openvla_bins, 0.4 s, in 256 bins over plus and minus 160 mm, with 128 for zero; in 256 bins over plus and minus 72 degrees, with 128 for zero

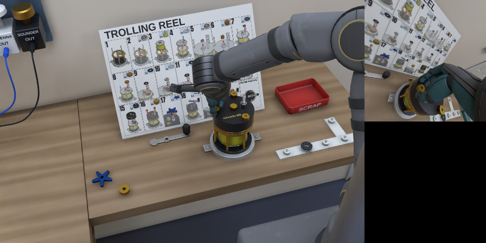R 83 -33 1012, 4 71 70, 33 -67 66, 22, tips 12 22 104, 20 57 105, 5 57 105. Base. Camera 1658, -6 -71 -70

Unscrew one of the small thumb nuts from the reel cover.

128 128 128 133 187 187 39 128 132 128 128 123 128 128 124 128 128 128 128
